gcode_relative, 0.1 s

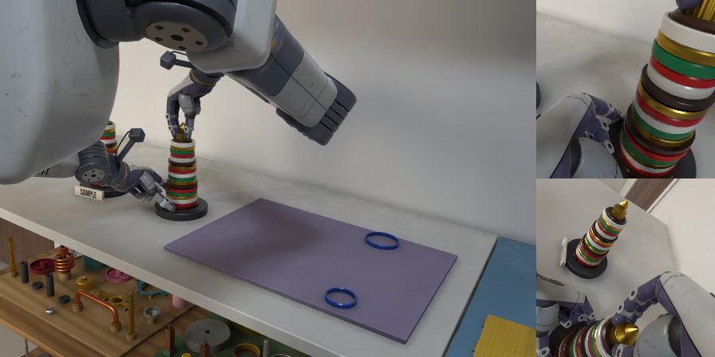R 637 -45 191, -1 1 -100, 67 74 0, 17, tips 10 30 124, 24 58 125, 8 64 126, -10 44 56, -22 41 51. L 629 -20 27, 20 -68 -70, -96 -27 -2, 52, tips 22 -2 125, 19 -95 126, 6 -44 73, -10 -40 65, -21 -40 59. Base. Camera -427 -375 468, 94 11 -32, 14 -99 7

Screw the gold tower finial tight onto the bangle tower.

T1 G91 G1 X0.4 Y-0.8 Z0.0 A-0.4 B-0.3 C-0.9 S1.9
T2 G91 G1 X0.0 Y0.0 Z0.0 A0.0 B0.0 C0.0 S52.1
